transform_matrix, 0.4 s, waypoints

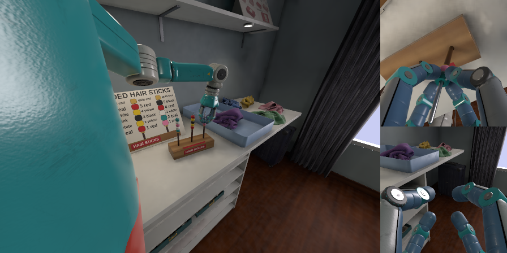R 320 -28 147, 85 53 0, 38 -61 -70, 30, tips 0 -22 123, 22 0 123, 0 21 123, -22 0 123. L 478 509 147, -13 9 -99, 98 17 -12, 12, tips 0 11 123, 13 0 123, 0 -14 124, -12 0 123. Base. Head 58 28. Camera 124 77 407, 47 75 -47, 85 -53 0
right matrix: 0.376 0.379 0.845 0.320 -0.589 -0.607 0.534 -0.028 0.716 -0.698 -0.005 0.147; gripper: 0.030; thumb: 0.000 -0.022 0.123; index: 0.022 0.000 0.123; middle: 0.000 0.021 0.123; ring: -0.022 0.000 0.123
left matrix: -0.157 0.979 -0.133 0.478 0.981 0.170 0.093 0.509 0.113 -0.116 -0.987 0.147; gripper: 0.012; thumb: 0.000 0.011 0.123; index: 0.013 0.000 0.123; middle: 0.000 -0.014 0.124; ring: -0.012 0.000 0.123
base: 0.000 0.000 0.000
head: 1.013 0.488

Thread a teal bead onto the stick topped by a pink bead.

right matrix: 0.376 0.379 0.845 0.321 -0.589 -0.607 0.534 -0.028 0.716 -0.698 -0.005 0.146; gripper: 0.029; index: 0.021 0.000 0.123; ring: -0.021 0.000 0.123
left matrix: -0.157 0.979 -0.134 0.479 0.981 0.170 0.092 0.509 0.113 -0.117 -0.987 0.148; thumb: 0.000 0.012 0.123; index: 0.014 0.000 0.123; middle: 0.000 -0.015 0.124; ring: -0.013 0.000 0.123
